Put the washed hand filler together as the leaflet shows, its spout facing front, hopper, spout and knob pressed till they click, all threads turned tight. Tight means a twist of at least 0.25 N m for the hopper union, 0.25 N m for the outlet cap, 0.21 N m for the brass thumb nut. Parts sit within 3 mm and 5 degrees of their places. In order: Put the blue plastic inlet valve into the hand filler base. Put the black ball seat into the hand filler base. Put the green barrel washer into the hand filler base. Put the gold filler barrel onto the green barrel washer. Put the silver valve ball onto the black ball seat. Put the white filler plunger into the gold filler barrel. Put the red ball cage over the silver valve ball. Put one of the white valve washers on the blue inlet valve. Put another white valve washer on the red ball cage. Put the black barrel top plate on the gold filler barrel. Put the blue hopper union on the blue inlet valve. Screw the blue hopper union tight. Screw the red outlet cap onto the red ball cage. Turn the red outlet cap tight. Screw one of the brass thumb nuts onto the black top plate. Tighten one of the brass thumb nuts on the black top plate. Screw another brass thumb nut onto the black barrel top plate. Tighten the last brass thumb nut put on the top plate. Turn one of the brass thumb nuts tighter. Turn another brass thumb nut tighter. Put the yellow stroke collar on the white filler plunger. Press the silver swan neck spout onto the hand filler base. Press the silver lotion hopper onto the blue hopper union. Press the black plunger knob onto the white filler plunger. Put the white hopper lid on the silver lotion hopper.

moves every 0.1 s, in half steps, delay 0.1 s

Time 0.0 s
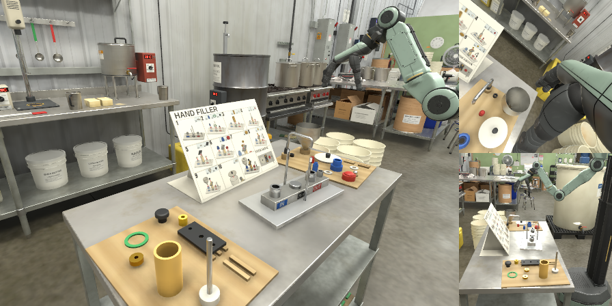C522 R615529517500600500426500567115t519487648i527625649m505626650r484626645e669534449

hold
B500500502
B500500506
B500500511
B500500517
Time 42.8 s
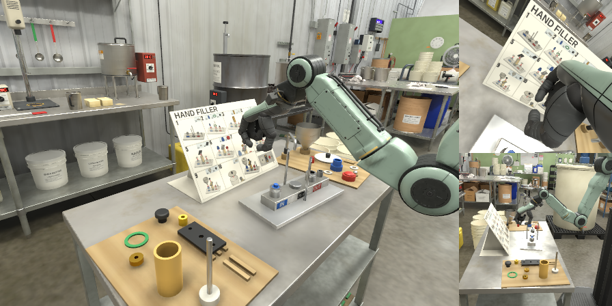C522 R520569428499600502436498577008t522537629i524576630m508553590r487549580e600559361

R408530462501492502500
R408532462501494502500
R408532459499494503500
R409532456498494501500
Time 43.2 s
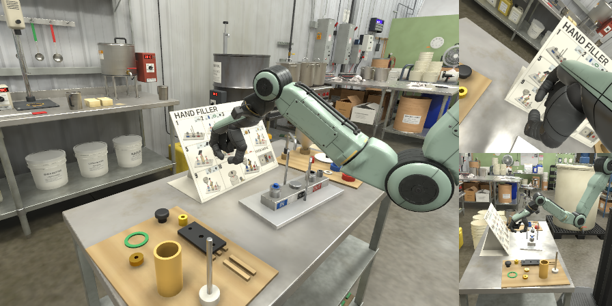C522 R499575419499600501432498574008t522537629i524576630m508553590r487549580e591556360

R411532455498494501500
R411532455499494503500
R413530452501494502500
R414530449501494502500
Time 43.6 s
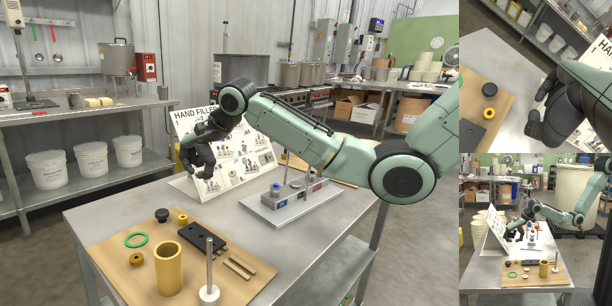C522 R479583408500600500429500570008t522537629i524576630m508553590r487549580e580551359

R416532445
R418534444499496503500
R422540444499494503500
R428546445
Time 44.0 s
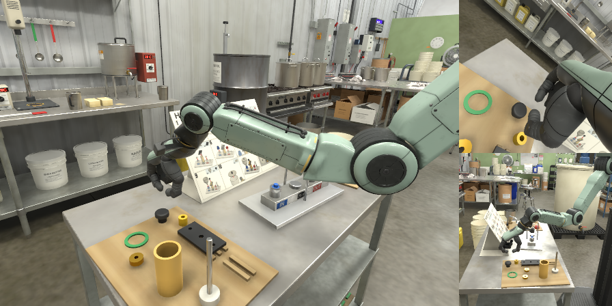C522 R461590396500600500426500568008t522537629i524576630m508553590r487549580e568544356

R440546450500496500500
R452542459
R469540474499498503500
R486538488
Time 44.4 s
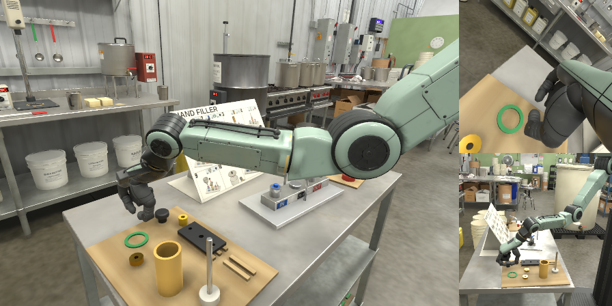C522 R447599385501600500424501566008t522537629i524576630m508553590r487549580e557536353

R497522499
hold
R501500502
R501502502
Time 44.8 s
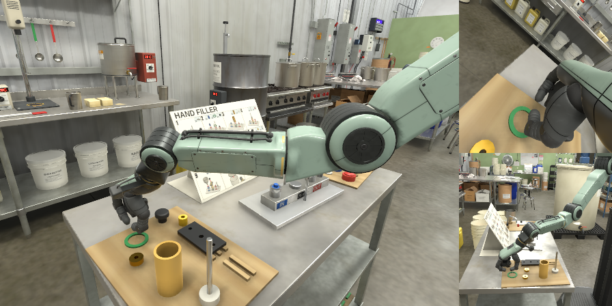C522 R445604383500600500424500565008t522537629i524576630m508553590r487549580e555534352

R501504502
R497516499
R495530499500498500500
R496530500
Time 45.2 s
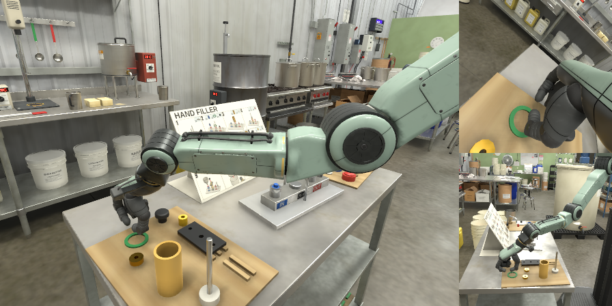C522 R445606383500600500424500565008t522537629i524576630m508553590r487549580e554533353

R498522501
hold
hold
hold
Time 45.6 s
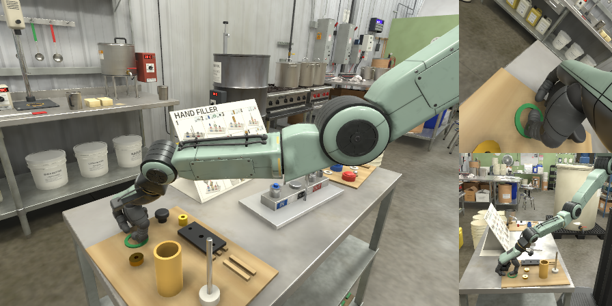C522 R444611383500600500424500564008t522537629i524576630m508553590r487549580e552531353

hold
Rt500502500i500499501
Rt500505500i500496501
Rt500505500i500495500
Ri501495500
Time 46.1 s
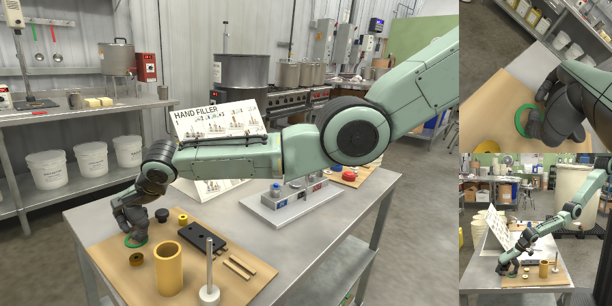C522 R444611383500600500424500564006t522539629i524575631m508553590r487549580e552531353

Rt500502500i501495500
Rt500502500i501495500
Rt500503500i500495500
Rt500504500i500495500
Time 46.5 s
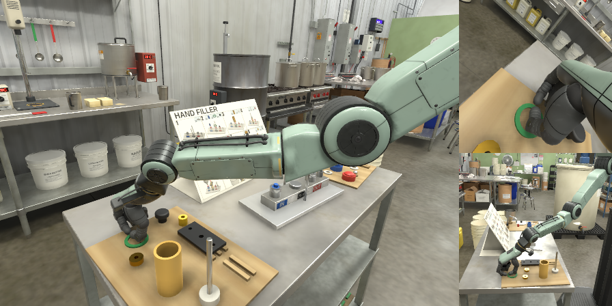C522 R444611383500600500424500564000t522543629i525568631m508553590r487549580e552531353

Rt500504500i500496500
R500502500t500501498i500498498m500500499r500500499
Rt501503497i501497497m500500496r500500496
R502504499
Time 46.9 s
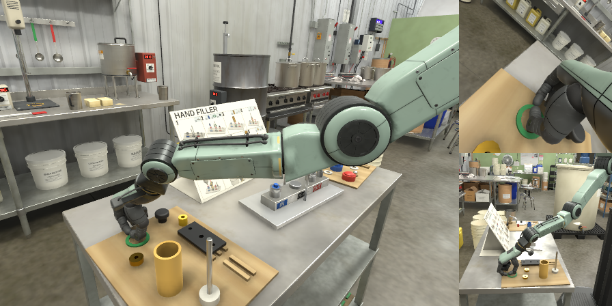C522 R444611383500600500424500564000t522544630i525566632m508553589r487549580e552531353

Rt500505498i501496498m500500496r500500496
R500502500m500500496r500500497
R500504500m500500496r500500497
Rm500500496r500500497
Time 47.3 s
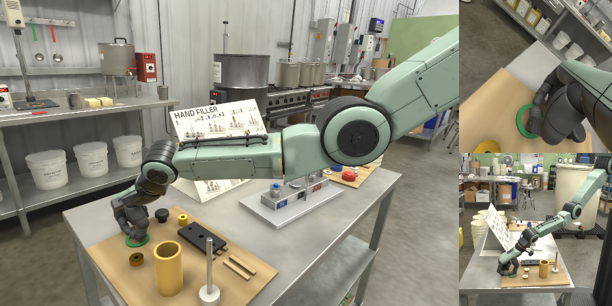C522 R444611383500600500424500564000t523544629i525566631m508553584r487549575e552531353

Rm500500496r500501497
hold
Rm500501498r500501498
hold
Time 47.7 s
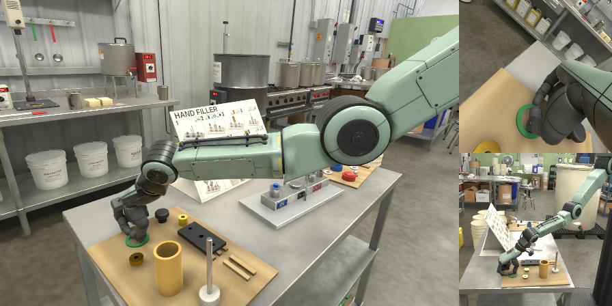C522 R444611383500600500424500564000t522544629i525566631m508553579r487550571e552531353

hold
R500500500
R500488500e499482498
R500468500e500466500
R500452500e502460499
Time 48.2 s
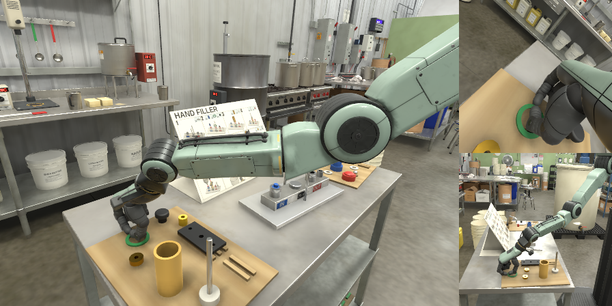C522 R444609383500600500424500564000t522544629i525566631m508554578r487550570e552530353

R503450501e503462498
R501456502e502460499
R500470500e496456500
R500488500e496470500
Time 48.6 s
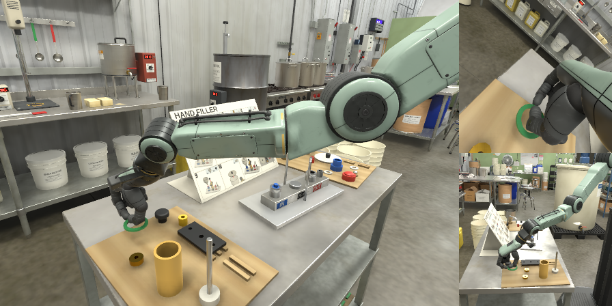C522 R444599383500600500424500564000t522544629i525566631m508554578r487550570e553521353

hold
hold
hold
hold
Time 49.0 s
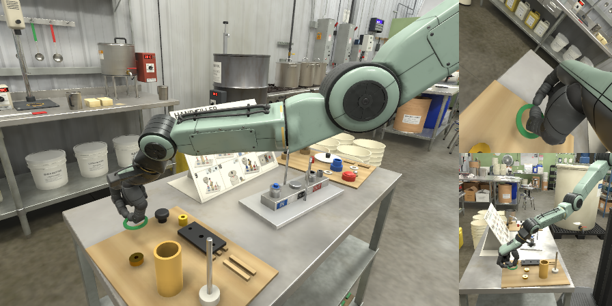C522 R444598383500600500424500564000t522544629i525566631m508554578r487550570e552517353

R509484511500504500500
R519470524501506502500
R534470538501510502500
R546474550500514500500
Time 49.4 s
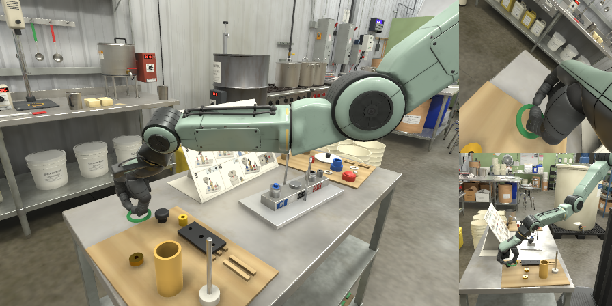C522 R447594386499600500426499567000t522544629i525566631m508554578r487550570e555521353

R556474560499516498500
R565472566499520498500
R571472565499520498500
R573472564502520499500
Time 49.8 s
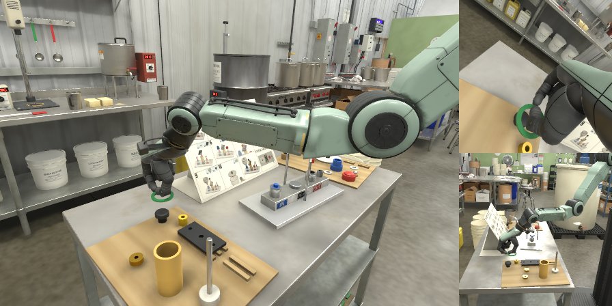C522 R460588400499600500436499576000t522544629i525566631m508554578r487550570e565529356

R574472563502520499500
R577472559499522498500
R578472556499522498500
R578472554501522497500
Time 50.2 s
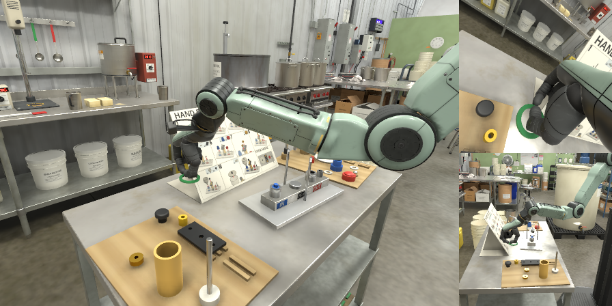C522 R474582412498600500447499585000t522544629i525566631m508554578r487550570e576535359

R582472552501522497500
R585472550501522497500
R585474545499522498500
R586474542499522498500
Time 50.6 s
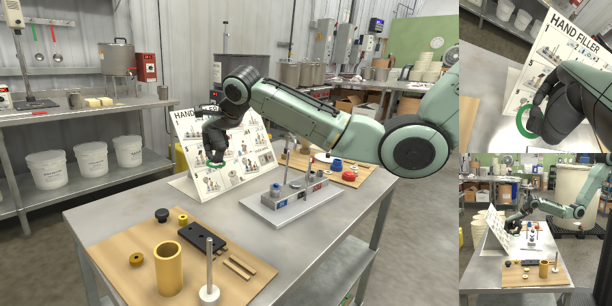C522 R494575424498600500463499593000t522544629i525566631m508554578r487550570e584539360

R589474540501522497500
R590472538501522497500
R592472534499522498500
R592474529499524498500
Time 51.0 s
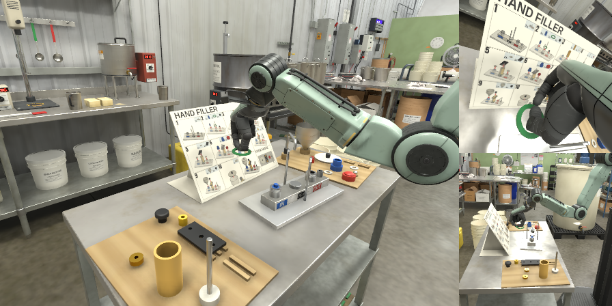C522 R514569433498600500479499598000t522544629i525566631m508554578r487550570e593543361

R592474527501524497500
R595474523501524497500
R596474520499524498500
R597478515499524498500
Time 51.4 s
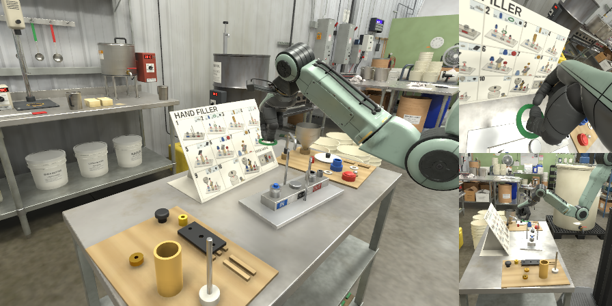C522 R535563438498600500497499600000t522544629i525566631m508554578r487550570e600545361

R597496510499524498500
R593518508499524498500
R570550505501518497500
R545576501501512497500
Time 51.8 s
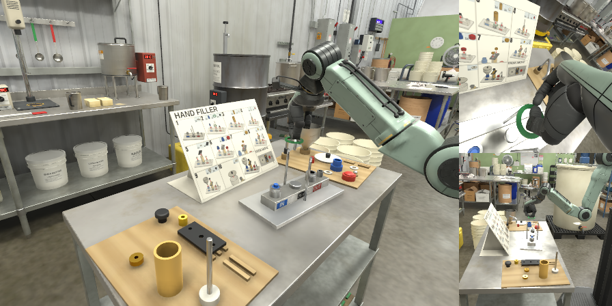C522 R555564441497600500514500599000t522544629i525566631m508554578r487550570e609548358

R522592501
R505596501
R500590500
R499576498
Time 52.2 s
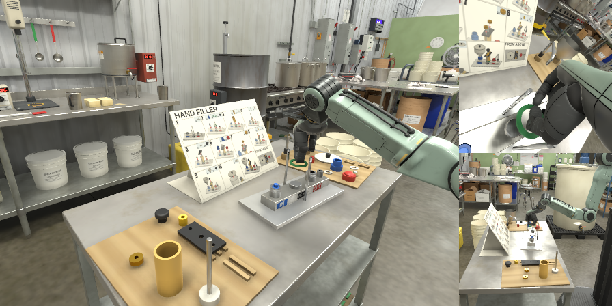C522 R559584441499600500518500598000t522544629i525566631m508554578r487550570e616550351

R499558498
R500542500
R500522500
hold
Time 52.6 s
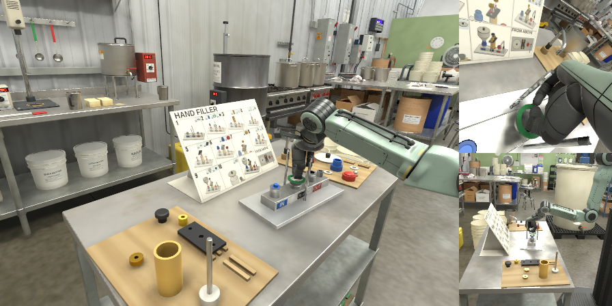C522 R559596441499600500518500598000t522544629i525566631m508554578r487550570e618550349

hold
R500500500
R500504500499500503500
R499508503498500504500
R499508503
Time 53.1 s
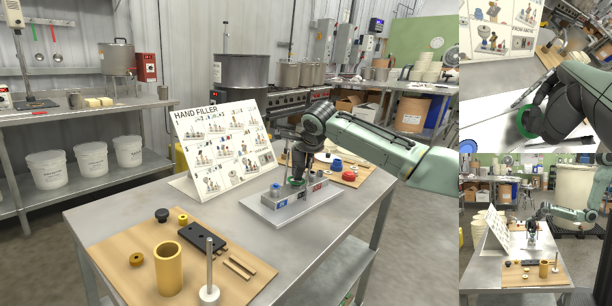C522 R559596441498600500518500598000t522544629i525566631m508554578r487550570e618550349

R500508500
R500508500
R500508500
R500504500
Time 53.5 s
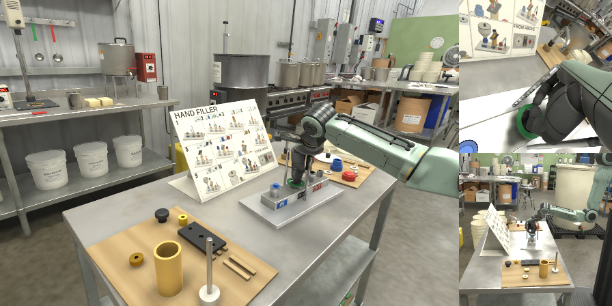C522 R559598441497600499518501598000t522544629i525566631m508554578r487550570e618550349

hold
hold
Rt500502499i500498499
Rt500499500i500499500
Ri500501500
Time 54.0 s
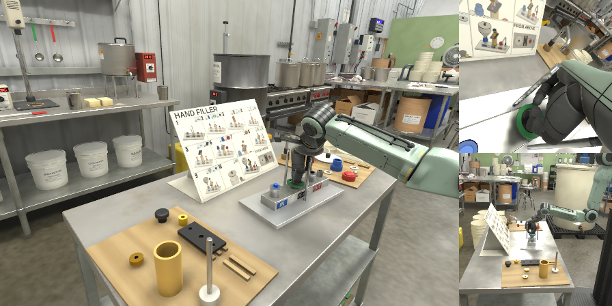C522 R559599441497600499518501598000t522544629i525566631m508554578r487550570e619550349

Rt500499500
Rt500499500i500503500m500500501r500500501
Rt500496500i499506500m500499505r500499505
R500496500t500493500i499508500m500500507r500499506
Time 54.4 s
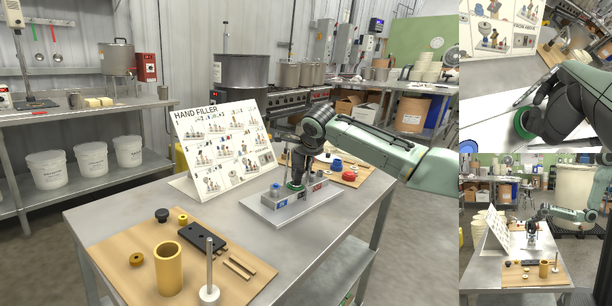C522 R559599441497600499518501598000t522543629i525568631m508554579r487550571e619550349

R500490500t500495500m500500507r500499506
R500476500t500498500m500499506r500499505
R500468500
R500478500
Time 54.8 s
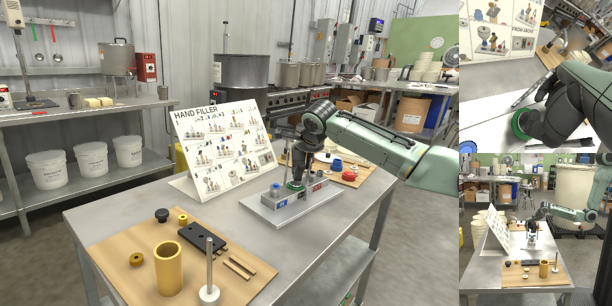C522 R559596441497600499518501598008t522537629i524575631m508553587r487549578e618550349

Rm500500501
hold
hold
R500482500t500499500i499501500
R500460500t500495500i499505500
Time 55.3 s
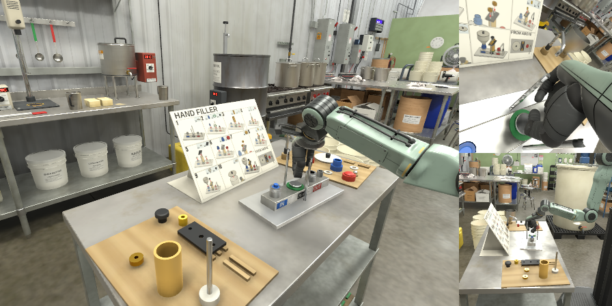C522 R559593441497600499518501598007t522538629i524575631m508552589r487548579e618550349

R500440500t500492500i499508500
R500428500t500490500i499510499
R498412501t500489502i499510500
R493404500t499489506i498510506
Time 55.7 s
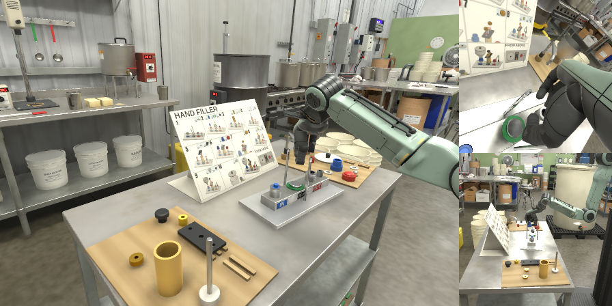C522 R559579441497600500518501598022t522528629i522585630m508552589r487548579e616550351

R474408492499498498500t497489512i497509511
R451420485499496498500t497490514i498507513
R429438475497494499500t496495509
R417458466499492498500t499499504i500503505
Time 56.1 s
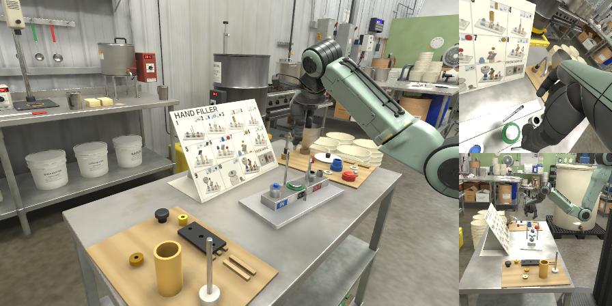C522 R551560438497600500516501599042t519514643i519597644m508552589r487548579e608548358

R413484459499492498500t500498501
R411504453500492500500t501499501
R413514447500490500500t501499500
R418516444498490501500t499500500
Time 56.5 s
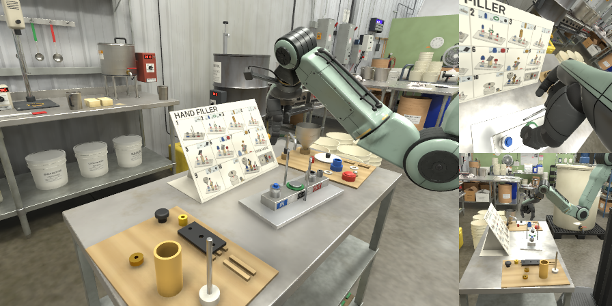C522 R532557429498600500510500600044t518513646i519599647m508552589r487548579e598545359

R420516440498492501500t501500500
R421516437500492500500t501500500
R425516433500492500500
R430514430498492501500
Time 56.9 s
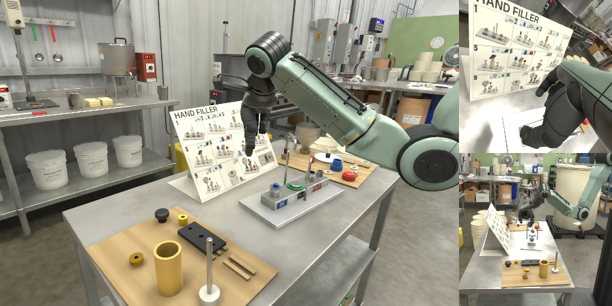C522 R514561415499600500504500600044t519513646i519599647m508552589r487548579e590543356

R433514426498492501500
R435514425498492501500
R440516422500492500500
R443516420500492500500
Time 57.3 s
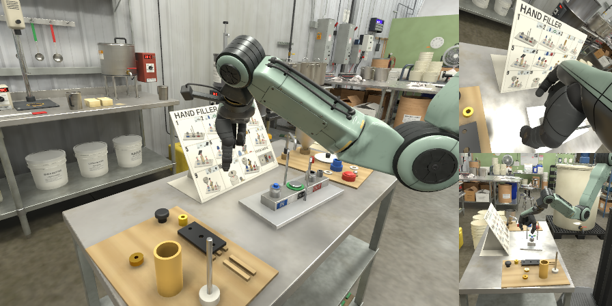C522 R500564398499600499498501600044t519513646i519599647m508552589r487548579e583540351

R447516415498492501500
R451514413498492501500
R454514411500492500500
R459516411500492500500
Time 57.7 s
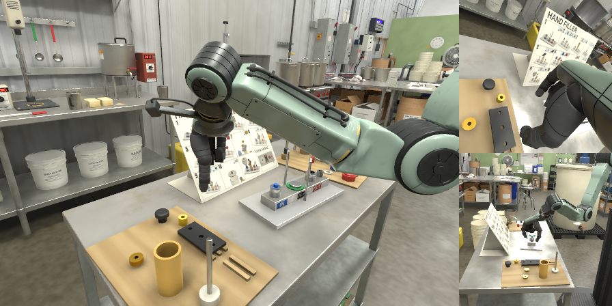C522 R488568379500600500492500600044t519513646i519599647m508552589r487548579e577538344

R460516410498492501500
R465518409498494501500
R469524409498494501500
R474534413498494501500
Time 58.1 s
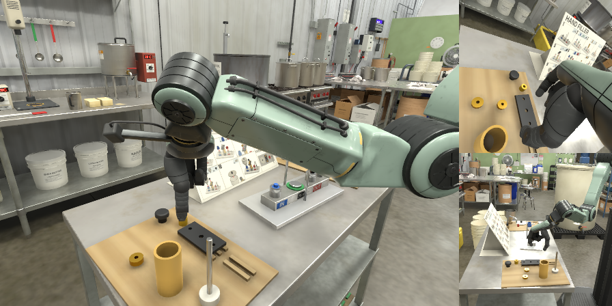C522 R480572359500600500487500599044t519513646i519599647m508552589r487548579e572535337

R485548435500494500500
R492556458
R496552481
R500540496
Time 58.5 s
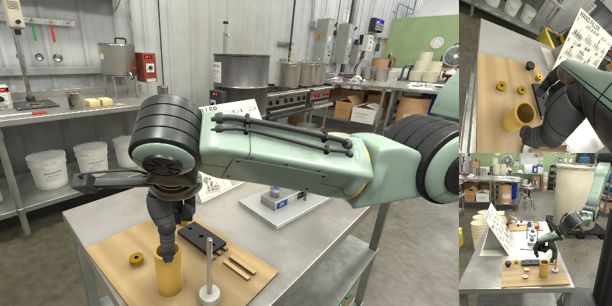C522 R477583346500600501484499599044t519513646i519599647m508552589r487548579e570533331

R501522502
hold
hold
hold
R501516502t500500499i500499497
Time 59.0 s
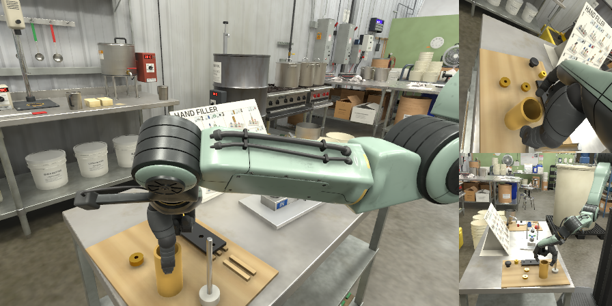C522 R477587346500600500484500599044t519513646i519599647m508552589r487548579e571534330

R501532502500498500500t500504494i500496492
R501530502t500504493i500496492
R500518500t501505491i501496492
R500508500t502505491i502496492
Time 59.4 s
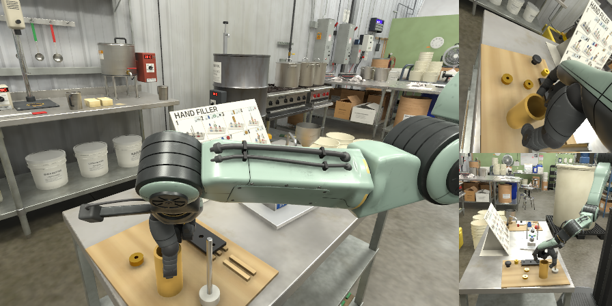C522 R477592346500600500483500599038t520516640i520595640m508552589r487548579e571534331

Rt502505491i502496493
R500500500t501505494i501496496
Rt501504497i501495498
Rt500501500
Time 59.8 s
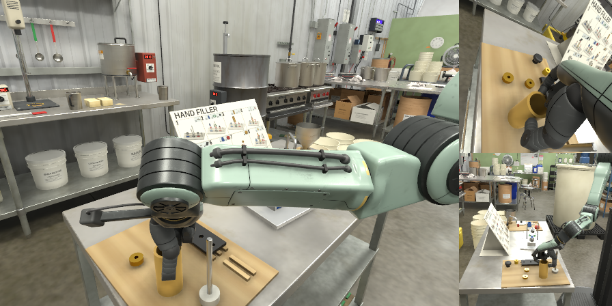C522 R477593346500600500483500599029t522523630i522590631m508552589r487548579e571534331

Rt499500502i500499499
Rt499503502i500497499m500500497r500501497
Rt500507500i500494498m500500496r500500496
Ri501494499m500500496
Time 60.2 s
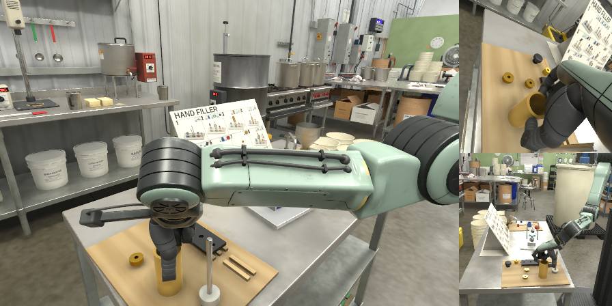C522 R477593346500600500483500599029t521523631i522588630m508552589r487548579e571534331

Rt501507496i501493498m500500496r500500497
Rm500500496r500500497
Rt501507496m500500496r500500497
Rm500500496r500501497
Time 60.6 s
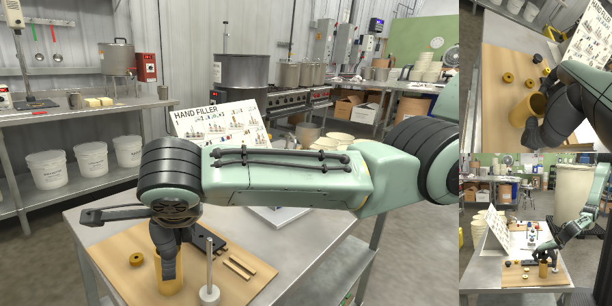C522 R477593346500600500483500599027t522524630i522588630m508552583r487549574e571534331

Rm500500496r500501497
R500496500
R500482500t500506498m500501497r500501497
R501464502
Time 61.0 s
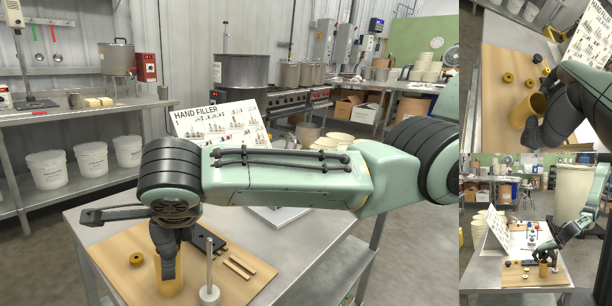C522 R477593346500600500483500599026t522525629i522588630m508552578r487549570e571534331

R508448509
R516438523m500501499r500502499
R530446547500502500500
R544460567
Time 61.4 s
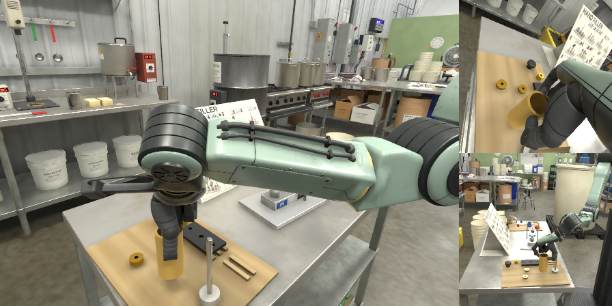C522 R478582348500600500483500599027t522525629i522588630m508554576r487551568e573535332

R555468577499504498500
R559470576
R562476573502504499500
R563482572
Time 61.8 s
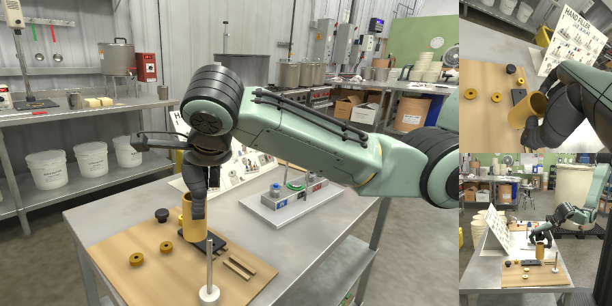C522 R488575362500600499485501599027t522525629i522588630m508554575r487552567e581540338

R565482571502504499500
R567482570
R569482569502504499500
R572482567502504499500
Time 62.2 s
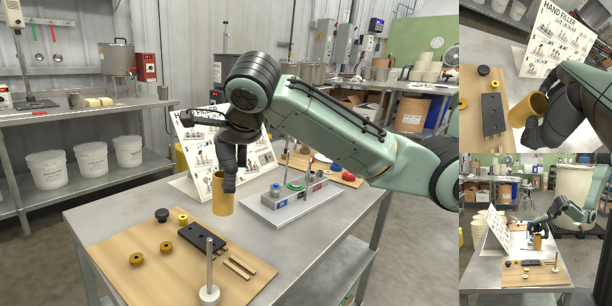C522 R504570380499600500487500599027t522525629i522588630m508554575r487552567e592545343

R574482566502504499500
R573484564502504499500
R571484565502506499500
R571482565502506499500
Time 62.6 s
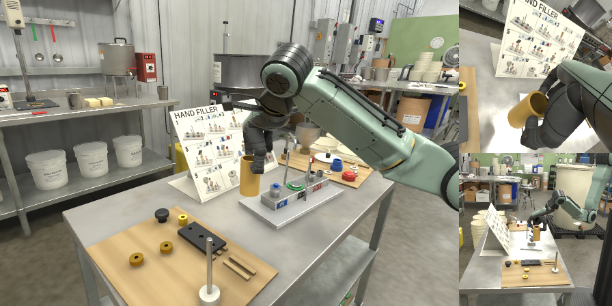C522 R520566395499600500490500599027t522525629i522588630m508554575r487552567e602548346

R571482565502504499500
R569486566502504499500
R569492569502506499500
R568496571503506498500
